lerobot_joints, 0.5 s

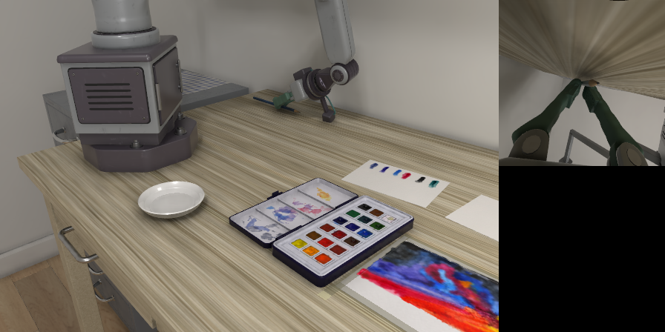R joints -15 84 81 54 69 14, 287 247 775, -62 61 -49, -70 -71 0, 5. Camera 295 -799 1098, -8 90 -43, 100 8 -3
{"j1.pos": -15.2, "j2.pos": 83.6, "j3.pos": 81.3, "j4.pos": 53.8, "j5.pos": 68.8, "j6.pos": 14.2, "grip.pos": 5}

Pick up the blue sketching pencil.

{"j1.pos": -5.9, "j2.pos": 82.7, "j3.pos": 79.0, "j4.pos": 47.1, "j5.pos": 74.8, "j6.pos": 15.1, "grip.pos": 6}
